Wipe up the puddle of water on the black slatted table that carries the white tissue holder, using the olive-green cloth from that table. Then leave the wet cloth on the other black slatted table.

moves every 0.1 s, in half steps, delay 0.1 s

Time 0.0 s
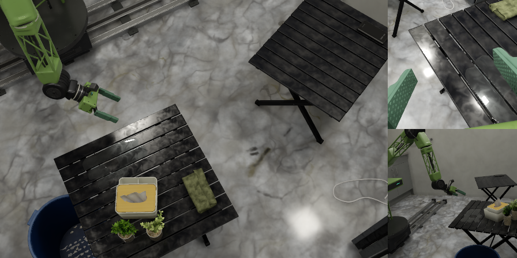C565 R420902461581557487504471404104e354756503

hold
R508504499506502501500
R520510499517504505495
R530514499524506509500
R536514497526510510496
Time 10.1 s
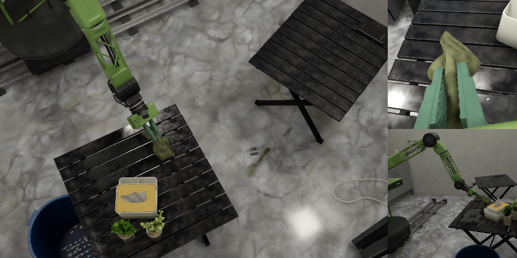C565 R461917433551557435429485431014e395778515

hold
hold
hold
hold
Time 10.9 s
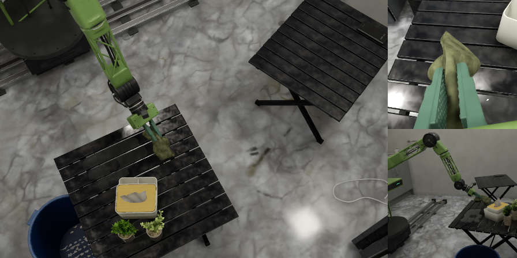C565 R461917433551557435429485431014e395778515

R452510503502502502500
R432520504502504500500
R422530506502504502500
R436544504
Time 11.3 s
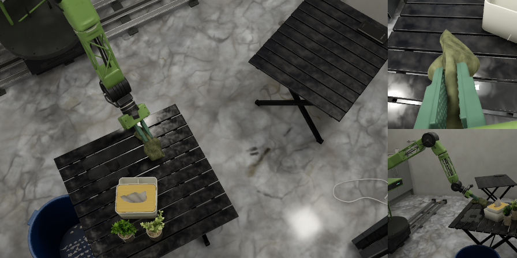C565 R447922434548558435427485433014e389778510

R460552502500502500500
R478560499
R483552495500502502500
R467532481500504502500
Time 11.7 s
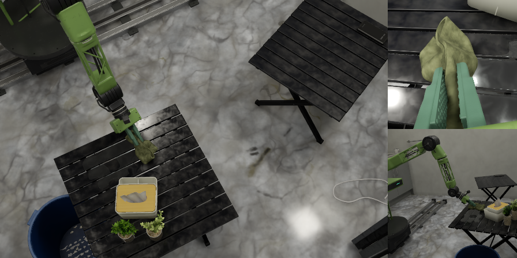C565 R440934434547559434426486434014e389787505

R443512470500508500500
R434502464500508500500
R434500464500508500500
R432500464500510500500
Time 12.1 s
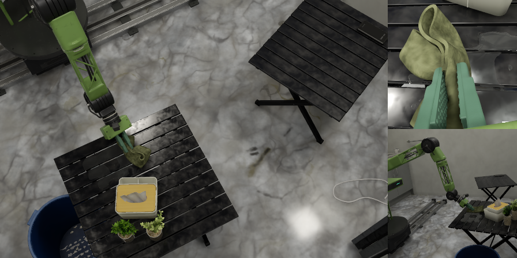C565 R427935426544559432423486438014e380788499

R431500462498510502500
R433500462498510502500
R432500464500510500500
R432500464500510500500
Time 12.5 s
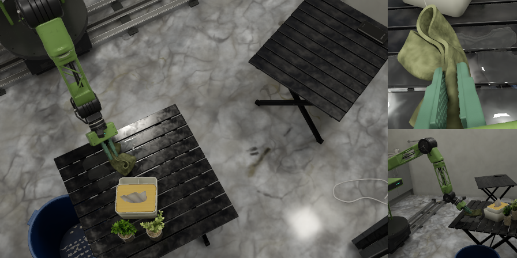C565 R411935418538559429418486444014e371788494

R433500462500510500500
R433500462500510500500
R439500459500510500500
R466500447500508500500
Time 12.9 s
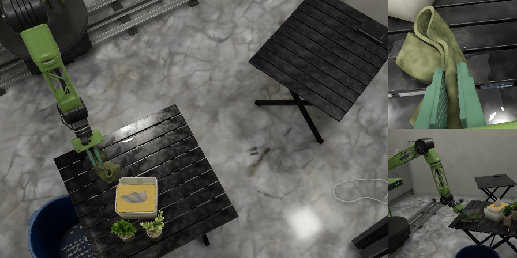C565 R397935409534559426415486450013e361788489

R497500440
R529500449
R552500470498498500500
R565500500498494500500
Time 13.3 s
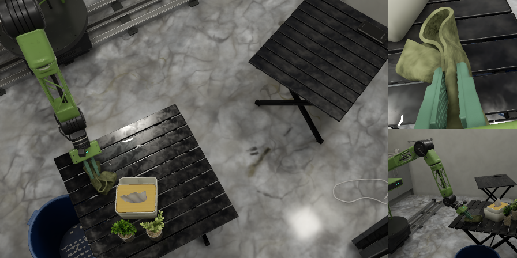C565 R402935399533559426415485450013e362792488

R568500524500494500500
R570500534500492500500
R568500536500492500500
R565500539500490500500
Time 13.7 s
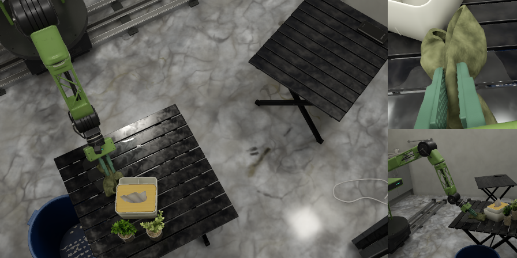C565 R417935405537559428418485445013e371792492

R563500543500490500500
R555502552500492500500
R548500560502492500500
R542500562502490500500
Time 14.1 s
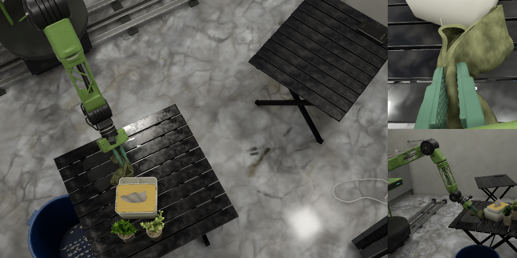C565 R429935417542559431421485440013e380791498

R539502567500490500500
R531502568500492500500
R518500568500494500500
R496500567
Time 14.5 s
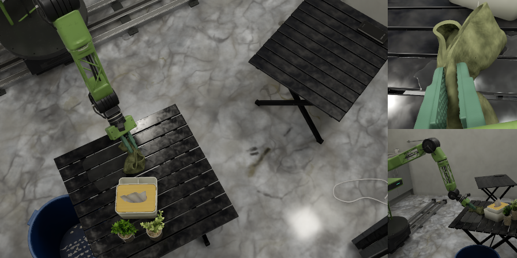C565 R436935432545558433424485436013e387788504

R470502557
R449502526500500500500
R437502495502504500500
R429500474502508500500
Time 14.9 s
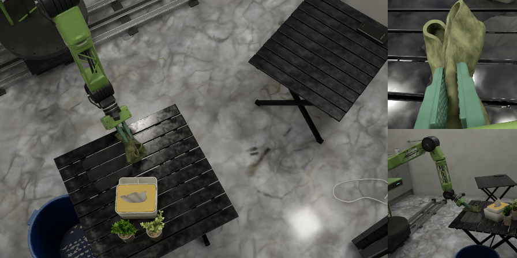C565 R426935438545559432424486437013e383785502

R430500466500510500500
R430502464500510500500
R432500464500510502500
R432500464500510502500
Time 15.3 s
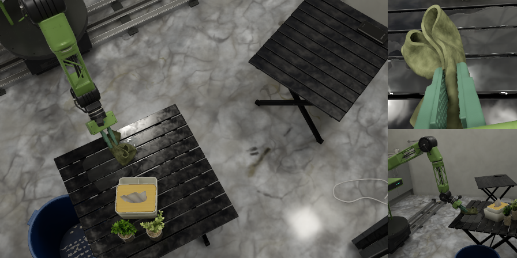C565 R410935430540559430419486443013e373785496

R432500466500510500500
R430500464500510500500
R432500464498510500500
R437500459498510500500
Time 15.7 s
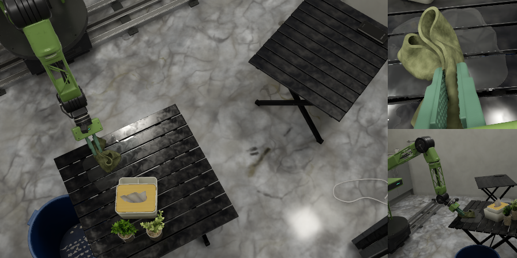C565 R395935422535559427416486448013e363785491

R448500453500508500500
R481500444500506500500
R518500443500502500500
R548500470500498500500
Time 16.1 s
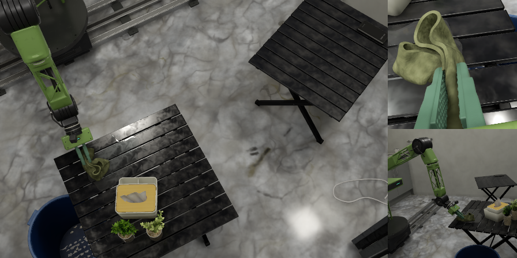C565 R391935411532559426414486451013e358787488

R565500502500494500500
R570500522500492500500
R569500530500492500500
R570500534500492500500
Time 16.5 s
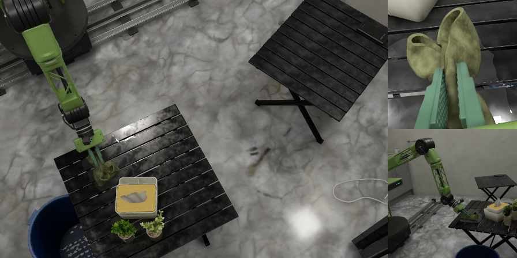C565 R405935414536559427417485447013e367788492

R570500536500490500500
R568500536500490500500
R568500534500490500500
R559500529500492500500
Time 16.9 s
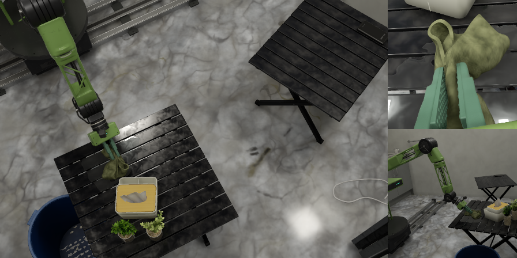C565 R421935422541559430420485441013e377788497

R546500523500494500500
R526502514
hold
R500500500
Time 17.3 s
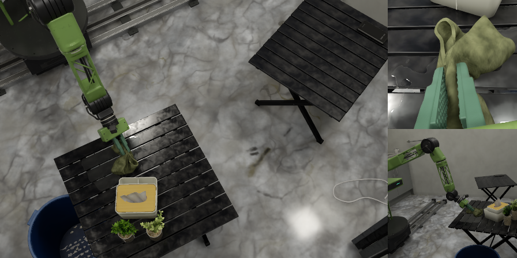C565 R427935425542558431422485440013e381788500

R500500500502498500500
R500500500
R500500500500498500500
R499500496
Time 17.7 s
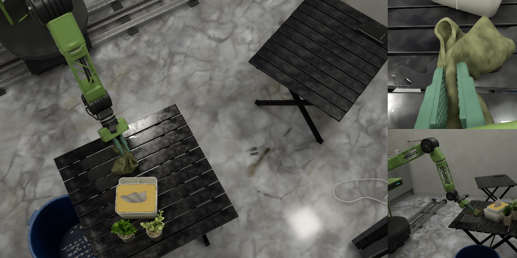C565 R427935425543559431422486439013e381788500

R497500478500500500500
R495500456500502500500
R491500439500504500500
R482500432500506500500
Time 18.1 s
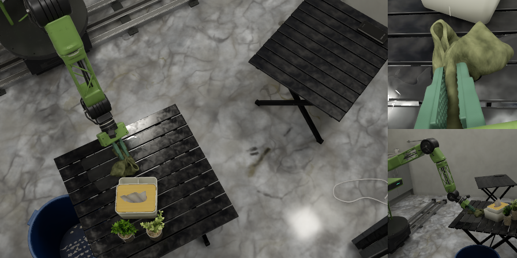C565 R426935416541559431421486441013e378790497

R464500437500506500500
R447500447500508500500
R437500457500508500500
R432500464500508500500
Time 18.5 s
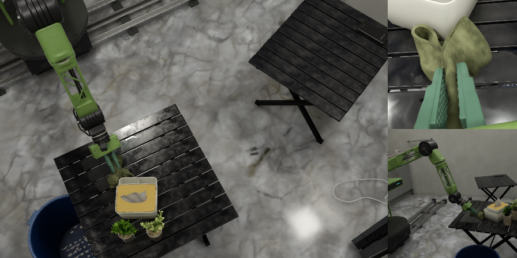C565 R415935404537559428418486445013e370792492

R430500464498508500500
R430500468498510500500
R431500488500508500500
R435498514500506500500
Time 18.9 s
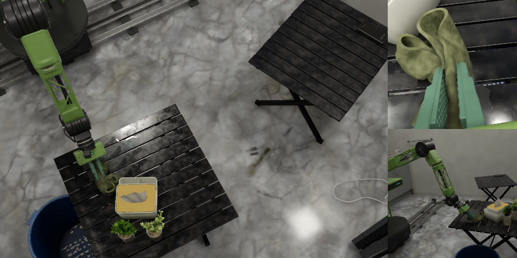C565 R400935399533558426415486450013e360792487

R447500538500506500500
R458502557
R464500566
R471500565
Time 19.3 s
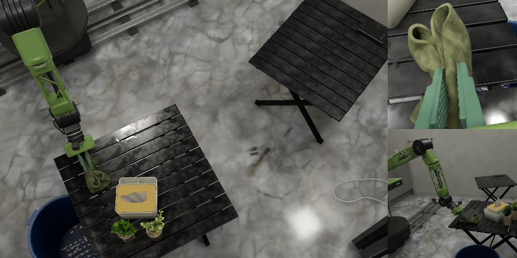C565 R390935410532558425413486452013e357787488

R501502562500498500500
R533504558500494500500
R556502546502492502500
R564500537502492500500
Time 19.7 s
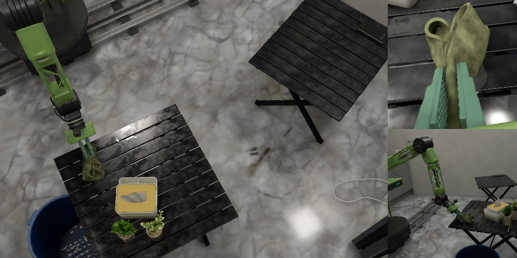C565 R395935422534559427415485449013e363785491

R570500536500490500500
R570502536500490500500
R570500536500490500500
R568502536500490500500
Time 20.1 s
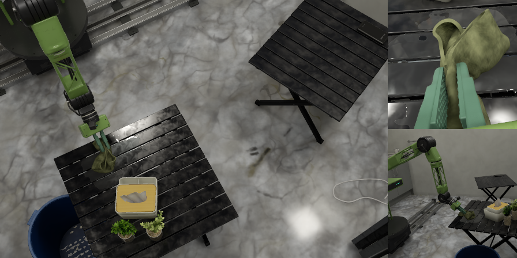C565 R410935430539559429419485443013e373785497

R568500536500490500500
R570500536500490500500
R572500532502490500500
R570502524502490500500
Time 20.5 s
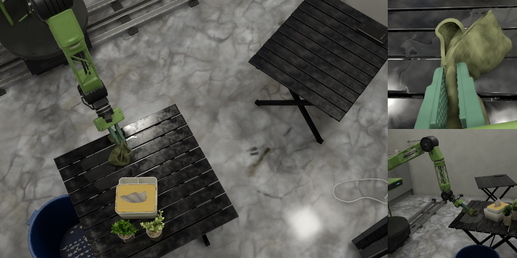C565 R426935438544559432423485438013e384785503

R564500496500492500500
R551500466
R518500447500500500500
R483500442500504500500
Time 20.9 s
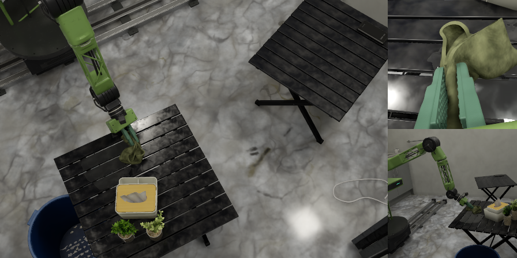C565 R436935433545559433425485436013e387788504

R454500448500506498500
R437500459500508498500
R432498464500508500500
R430500464500508502500
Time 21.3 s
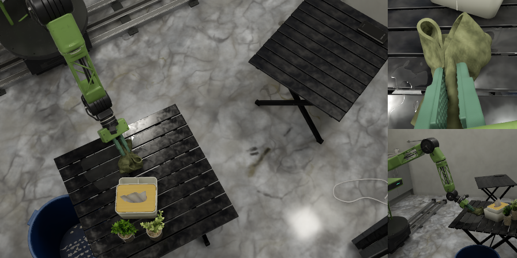C565 R424935423542559431421486440013e378788498

R430500464500510500500
R430500464500510500500
R430500464500510500500
R430500466500510500500
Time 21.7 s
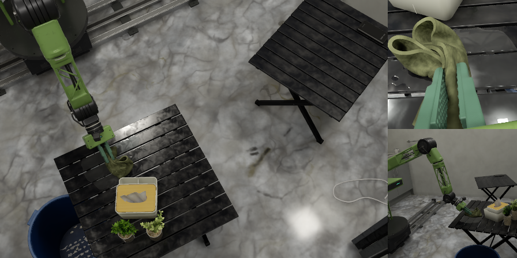C565 R408935414537559428417486446013e368788492

R430500466500510500500
R431500470500510500500
R435500496500508502500
R445500527
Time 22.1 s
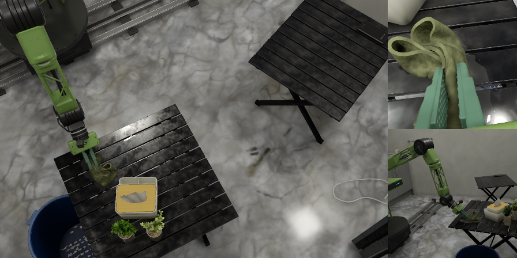C565 R393935410533559426414486451013e359787488

R477500546
R510502555500498500500
R542502552500494500500
R561502539500492500500
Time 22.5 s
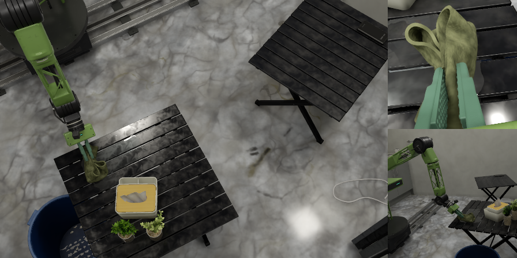C565 R394935421534559426415485449013e362785490

R572502534500490500500
R572500534500490500500
R570500536500490500500
R570500534500490500500
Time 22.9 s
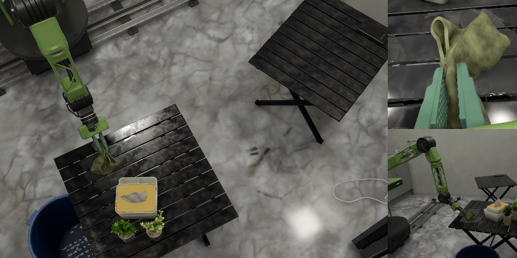C565 R409935428539559429419485444013e372785496

R570500534500490500500
R572502534500490500500
R570502534500490498500
R568500534502490498500
